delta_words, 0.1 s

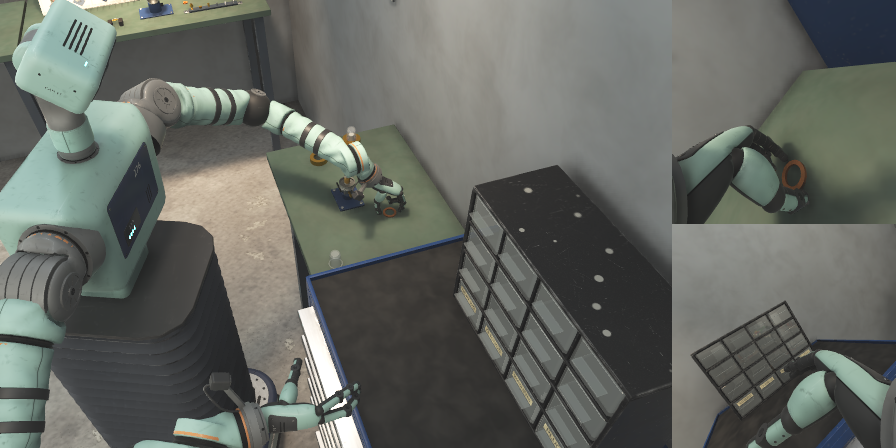R -43 765 430, 46 20 87, 89 -3 -46, 81, tips 13 -10 103, 18 89 104, 3 90 105. L 106 1056 1083, -1 100 0, -99 -1 -13, 27, tips 12 -12 105, 13 -67 106, 5 -37 62. Base. Camera 1069, -3 71 70, 100 4 0

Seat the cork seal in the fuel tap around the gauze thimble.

R right 0 L right 0 close 7t500495500i500505500m500500500 B500500500
